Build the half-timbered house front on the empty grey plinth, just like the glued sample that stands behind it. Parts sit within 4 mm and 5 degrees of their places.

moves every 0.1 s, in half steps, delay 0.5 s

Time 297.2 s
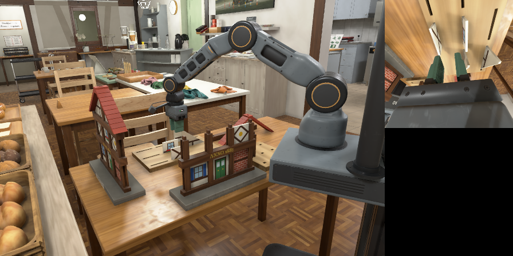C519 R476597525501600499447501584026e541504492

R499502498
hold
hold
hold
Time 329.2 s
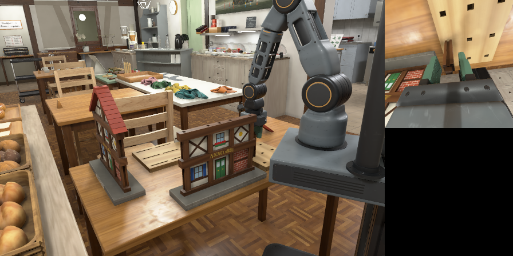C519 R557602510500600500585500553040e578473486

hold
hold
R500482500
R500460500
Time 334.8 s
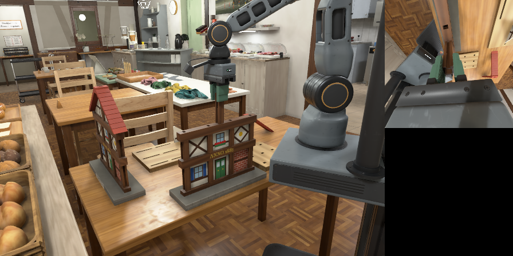C519 R518549462500600500447500585020e596466460

hold
hold
hold
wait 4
R501480502
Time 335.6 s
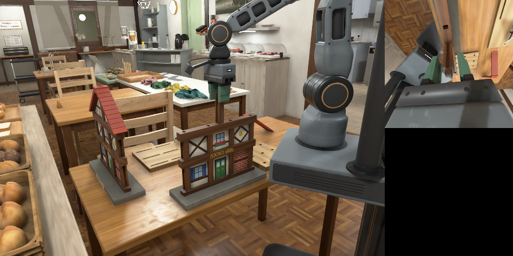C519 R518549462500600500447500585036e597466460

R501456502
R502426499
R500408500
R499412509500508500500
R494432519500520500500
R488466533500538500500
R483496545500552500490
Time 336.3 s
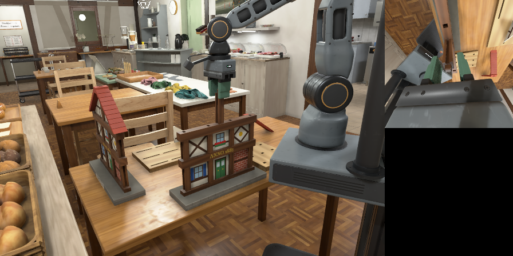C519 R518544462500600500447500585036e598465460

R481520552500558500500
R480532555500560500500
R480538555500560500500
R478538556500560500500
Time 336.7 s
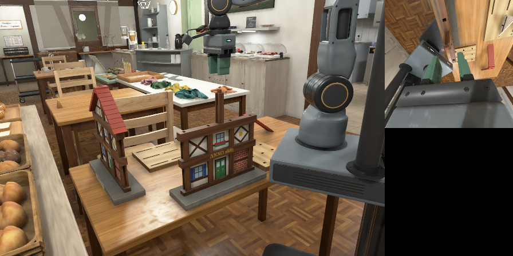C519 R518527464500600500452500588036e602465460

R480536555500560500500
R480536555500560500500
R480536555502560499500
R480536553503560501500
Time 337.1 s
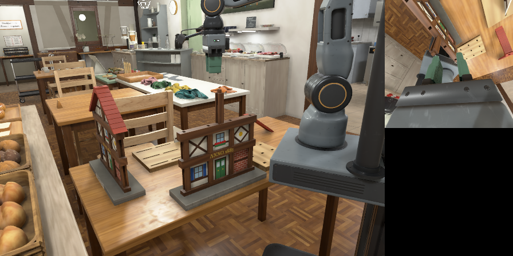C519 R514529474500600499492501600028e597465461

R480536553501560502500
R482536554500560500500
R481536557500560500500
R480536555501560502500
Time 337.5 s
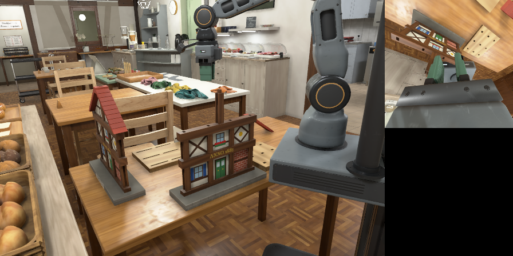C519 R509537486500600499537501593026e589466464

R480536553501560502500
R480536555500560500500
R478538556500562500500
R480536555502560499500
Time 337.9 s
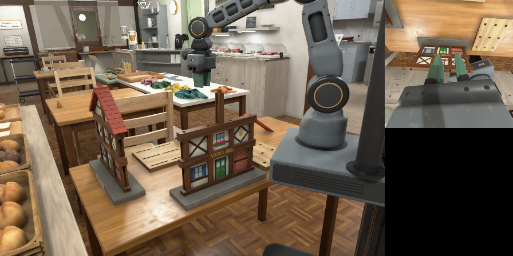C519 R505545498500600500574500568026e581469468

R482536554502560499500
R480536555501560502500
R480536555501560502500
R481536552500560500500
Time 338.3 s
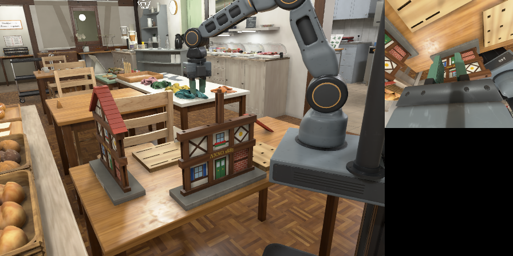C519 R501553510500600500596500529026e572472475

R481536552500560500500
R480538555500560500500
R480544555501560502500
R480554553501558502500
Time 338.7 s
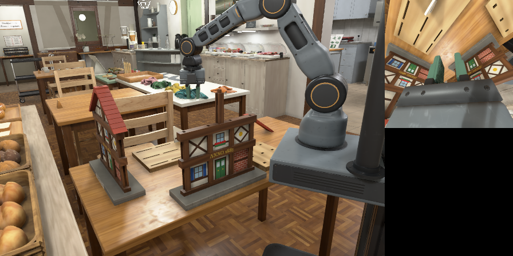C519 R496561522500600500599500483026e564478482

R483572544500548500500
R487588532500534500500
R493592517502518499500
R497582505
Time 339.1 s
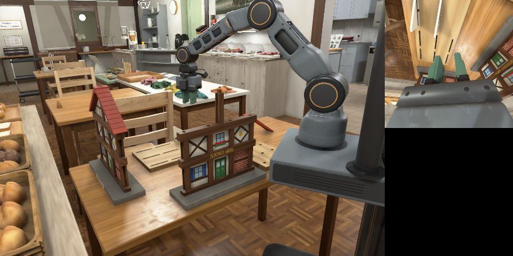C519 R492569533501600500581499442026e557486490

R499558498501500502500
R502534499
R502516499
R500506500
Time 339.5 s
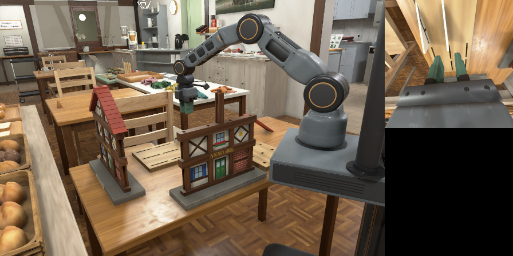C519 R489584542501600499556499417026e550497497

hold
R500500500
hold
hold
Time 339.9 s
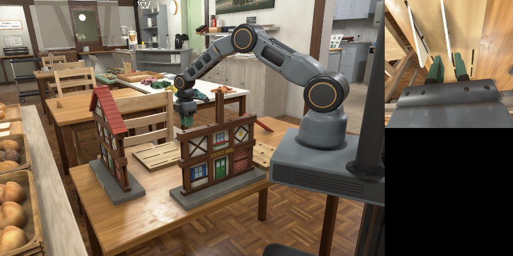C519 R488598543500600500554500416026e547503500

R500516500
R500534500
R500546500
R498544501
R500538500
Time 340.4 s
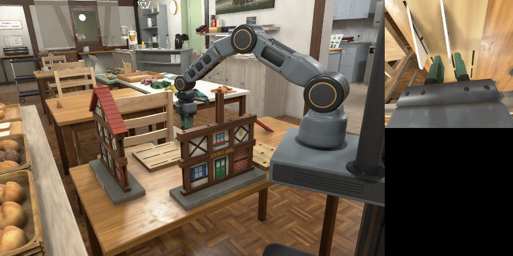C519 R489599543500600500554500416026e547504500

R500528500500500500474
R500518500
R500510500
R500506500
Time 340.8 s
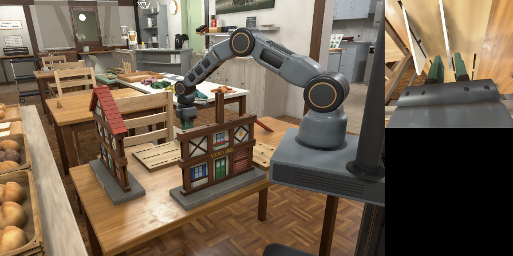C519 R488605543500600500554500416026e546507501

hold
hold
hold
hold
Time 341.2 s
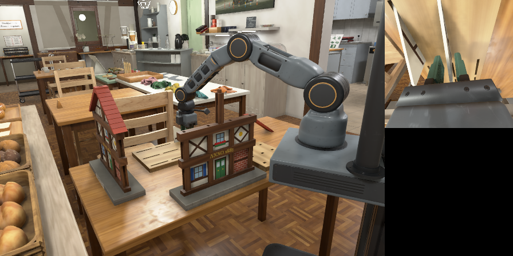C519 R488611543500600500554500416026e544511502

hold
R499482498
R501460496500496500500
R504434486500488500500
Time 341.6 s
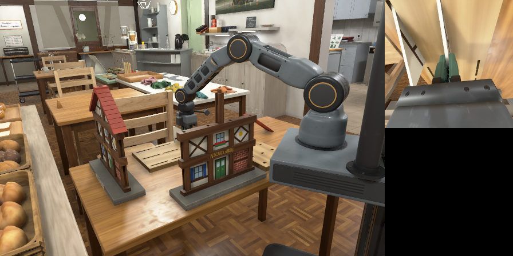C519 R488612543500600500554500416006e544511502

R506418475500478500500
R511410456500462500500
R515416443499450498500
R515424436499444498500
R515428436499442498500
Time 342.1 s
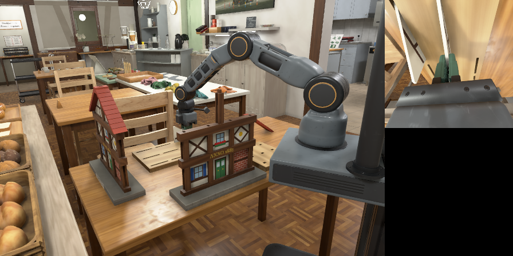C519 R488608543500600500554500416006e545509502

R516430434500442500500
R516428434500442500500
R516430434499442498500
R515430436499442498500
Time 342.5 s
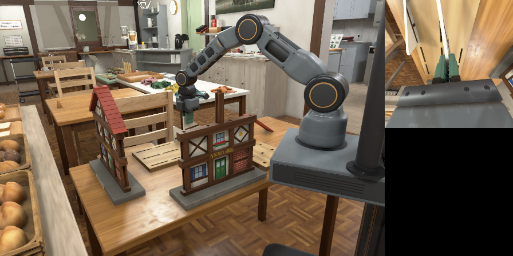C519 R491590534500600500574500433006e551494494

R514428434499442498500
R516430434499442498500
R516432434499442498500
R515430436498442501500
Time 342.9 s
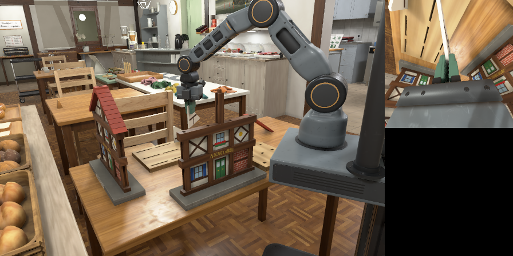C519 R494574520499600501595501470006e559482484

R515428436498442501500
R516430434499442498500
R516430434499442498500
R514428434499442498500
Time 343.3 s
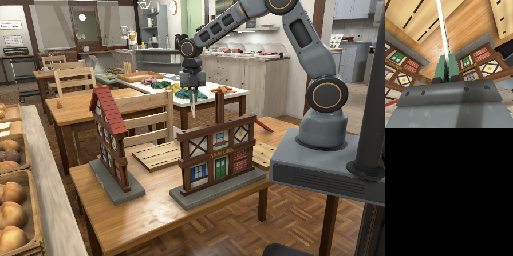C519 R497559506500600501599500513006e569474475

R514428434500442500500
R515430436500442500500
R514430434499442498500
R514430434499442498500
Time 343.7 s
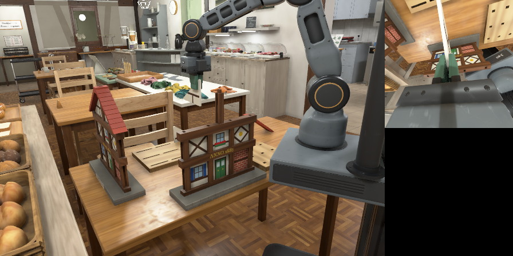C519 R501544492500600500585500553006e579469467

R515434436500444500500
R514444441500448500500
R512472452499456498500
R507506464497466499500
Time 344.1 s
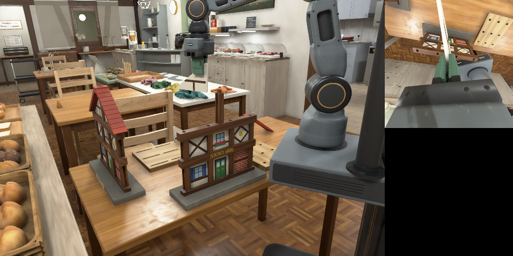C519 R504529478500600500554500584006e587467463

R503536478498480501500
R501550491500492500500
R499542498
R498526501
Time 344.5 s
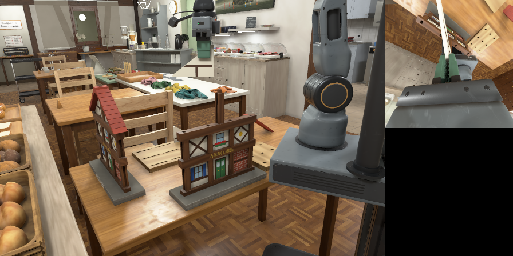C519 R507515465500600501516499599006e593466460

R500514500
R500508500
hold
hold
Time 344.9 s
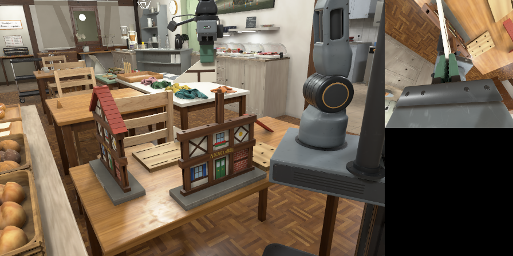C519 R508520459500600500499500600006e594466460

hold
R500504500
R500510500
R500514500
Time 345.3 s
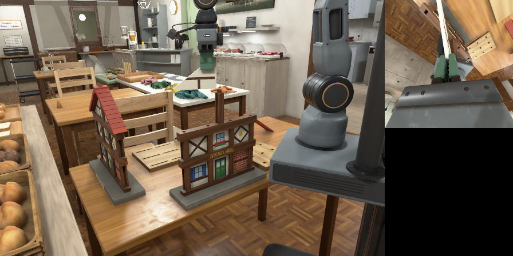C519 R508524459500600500499500600006e593466460

R500514500
R500514500
R500512500
R503510503
R506510504500498500500
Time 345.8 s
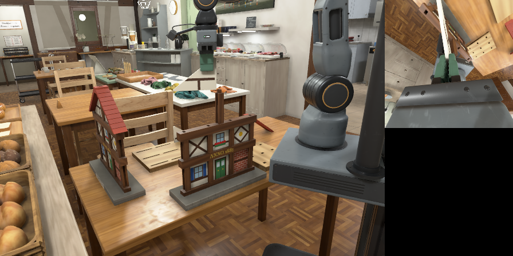C519 R508525459500600500499500600006e593466460

R504508501500484500500
R501506496500470500500
R500506494500464500500
R503508495500464500500
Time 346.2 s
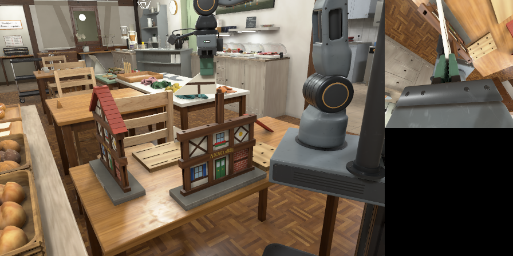C519 R508528459500600500499500600006e593466460

R503506495500464500500
R504506492500462500500
R506506492500462500500
R506510494500466500500
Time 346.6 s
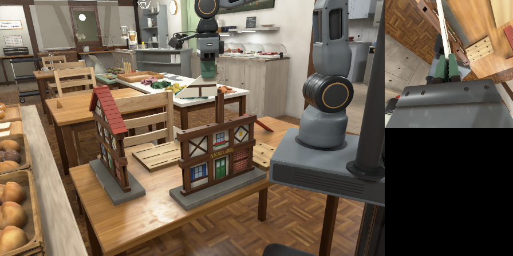C519 R509530459500600500488500599006e593466460

R503524497500480500500
R501538497
R502550499
R502554499
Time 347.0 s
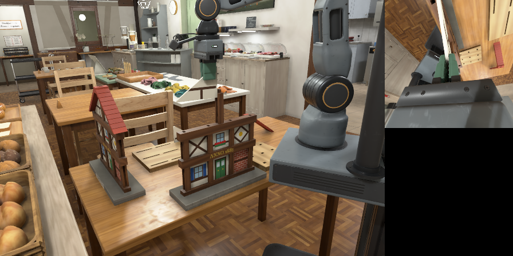C519 R509532458500600500461500592006e593466460

R500554500
R500552500
R500542500
R500528500
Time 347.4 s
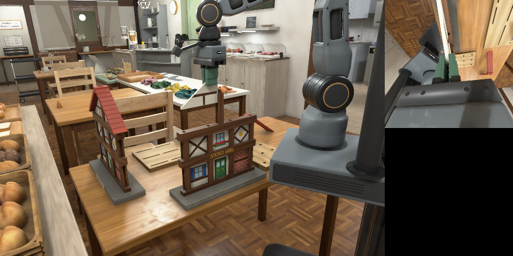C519 R510537457500600500447500585006e593466460

R500516500
R500512500500498500517
hold
hold
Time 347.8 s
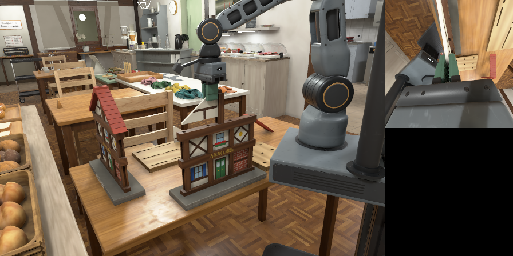C519 R511548457500600500447500585006e589466460

R501500502
hold
hold
hold
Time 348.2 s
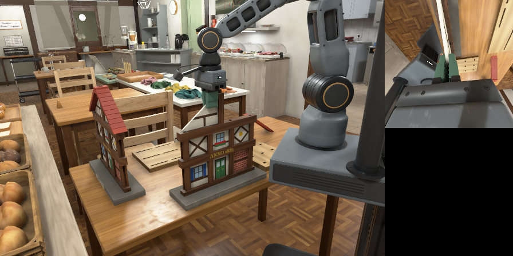C519 R511553457500600500446500584006e587467460

hold
R500480500
R502456499
R502426499
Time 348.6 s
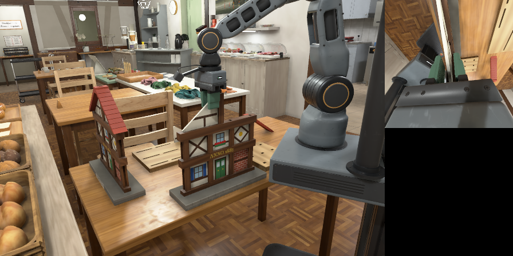C519 R511553457500600500446500584023e588467460

R500404500
R498406507
R495424518
R488460535
R482494554500500500504
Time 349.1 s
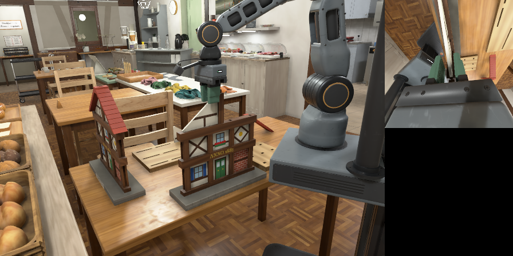C519 R511547457500600500446500584023e590466460

R474532576
R470556594
R466568602
R465570606
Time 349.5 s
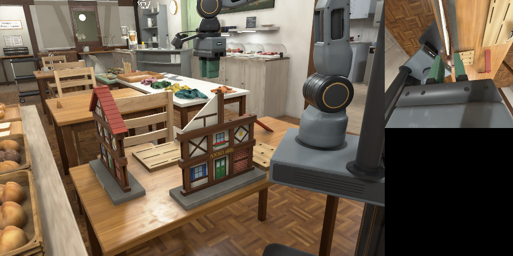C519 R510529459500600500446500584023e594466460

R465570606
R465570606
R465568606
R465568606
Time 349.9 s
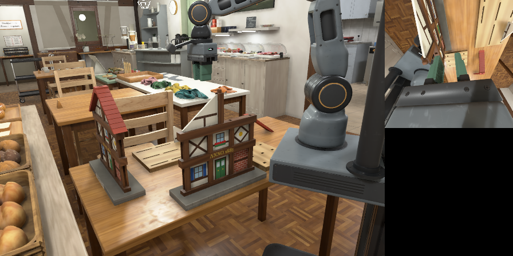C519 R504536476500600499446501584027e588467462

R465570606
R465570606
R464570609
R464570609
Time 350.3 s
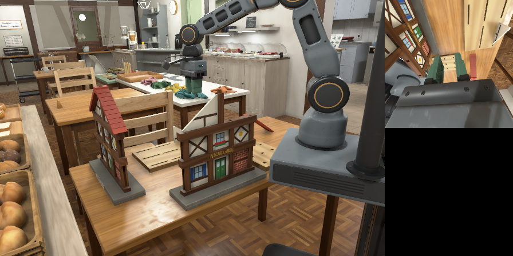C519 R497551499500600499446501584027e574471470

R465570606
R465572606
R465572606
R467572599
